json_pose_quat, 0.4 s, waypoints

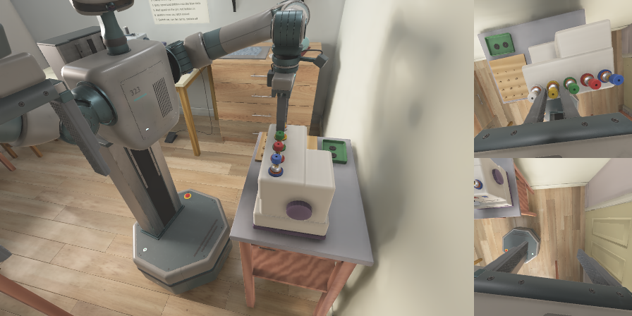R 405 -447 472, 0 0 -100, 0 -100 0, 128. L 548 77 299, 0 0 -100, 15 -99 -1, 32. Base. Camera 710 -507 693, -37 66 -66, 90 43 -7
{"right": {"position": [0.405, -0.447, 0.472], "rotation": [0.000, -1.000, 0.001, 0.001], "gripper": 0.128}, "left": {"position": [0.548, 0.077, 0.299], "rotation": [0.003, -0.997, -0.077, 0.002], "gripper": 0.032}, "base": [0.000, 0.000, 0.000]}

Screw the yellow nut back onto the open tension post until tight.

{"left": {"position": [0.547, 0.077, 0.300], "rotation": [0.002, -0.851, -0.525, 0.001]}}
